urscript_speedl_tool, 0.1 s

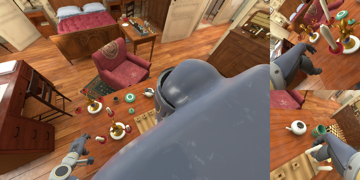R 193 711 351, -4 99 -13, 50 13 86, 12, tips 15 32 124, 24 58 125, 6 60 125, -10 42 56, -22 42 51. L -298 667 15, 0 100 0, 25 0 -97, 65, tips 15 -6 124, 24 -87 126, 6 -87 125, -10 -40 66, -22 -39 60. Base. Head -45 57. Camera 871, 0 84 54, 100 0 0

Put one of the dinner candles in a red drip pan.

speedl(in_tool([0.193, -0.094, -0.072, -0.09, -0.03, -0.47]), a=5) # right
rq_move(255) # right
set_thumb([0.000, 0.000, 0.000]) # right
set_index([0.003, 0.000, 0.011]) # right
set_middle([0.000, 0.000, 0.000]) # right
set_ring([0.000, 0.000, 0.000]) # right
set_little([0.000, 0.000, 0.000]) # right
speedl(in_tool([0.000, 0.000, 0.000, 0.00, 0.00, 0.00]), a=5) # left
rq_move(81) # left
set_thumb([0.000, 0.000, 0.000]) # left
set_index([0.000, 0.000, 0.000]) # left
set_middle([0.000, 0.000, 0.000]) # left
set_ring([0.000, 0.000, 0.000]) # left
set_little([0.000, 0.000, 0.000]) # left
set_base([0.000, 0.000, 0.00])
set_head([0.00, 0.00])
